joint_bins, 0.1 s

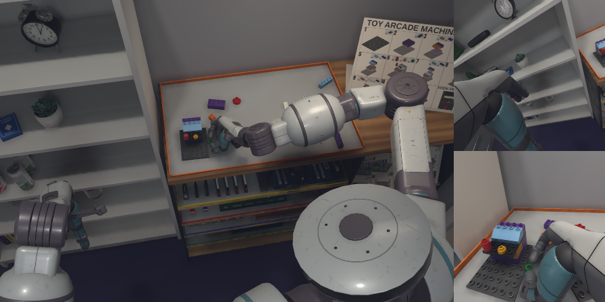R joints 133 41 -105 120 38 -62 130, 769 6 10, 23 53 -82, 93 -36 3, 7, tips 24 39 133, 27 78 135, 9 54 92. L joints 52 91 22 121 91 -90 31, 561 473 274, 0 0 -100, -100 0 0, 119, tips 21 14 152, 30 -130 154, 6 -130 154. Torso joints 272. Camera 28 340 1183, 49 -26 -83, -47 -88 0

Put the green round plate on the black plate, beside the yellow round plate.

128 128 128 128 128 128 128 11 128 129 129 128 126 128 128 128 128 128 128 128 128 128 128 128 255 128 128 128 128 128 128 128 128 128 128
